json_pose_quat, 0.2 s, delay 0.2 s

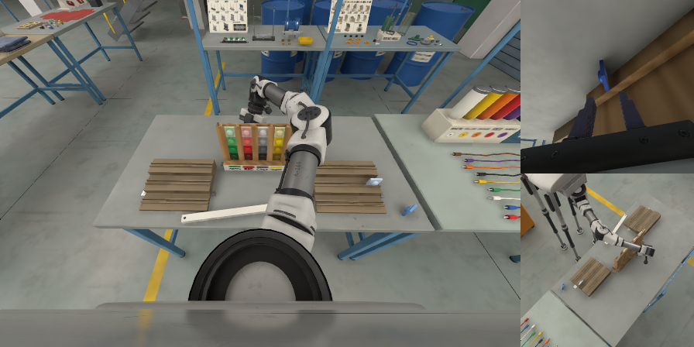R 827 56 97, -39 27 -88, -57 -82 0, 36. Base. Head 0 54. Camera 243 0 645, 58 0 -81, 0 -100 0
{"arm": {"position": [0.827, 0.056, 0.097], "rotation": [0.073, -0.926, 0.289, 0.231], "gripper": 0.036}, "base": [0.000, 0.000, 0.000], "head": [0.001, 0.950]}

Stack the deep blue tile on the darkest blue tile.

{"arm": {"position": [0.827, 0.056, 0.080], "rotation": [0.076, -0.923, 0.298, 0.231]}}
